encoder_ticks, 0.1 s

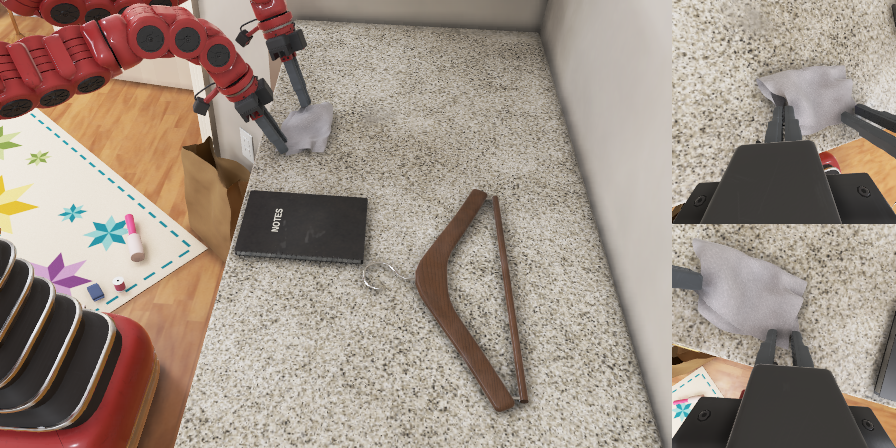R joints 0 15 -25 12 -44 -26 20, 663 145 16, 45 10 -89, 21 -98 0, 18. L joints 4 14 16 17 48 -32 -17, 694 264 37, 37 -30 -88, -17 -95 26, 1. Torso joints 780. Camera 840 -814 757, -5 71 -70, 100 8 1
2047,2214,1758,2187,1546,1756,2273,18,2091,2213,2230,2242,2597,1682,1860,1,780

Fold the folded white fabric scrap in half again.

2043,2218,1760,2181,1551,1758,2287,6,2091,2213,2230,2241,2596,1682,1858,2,780
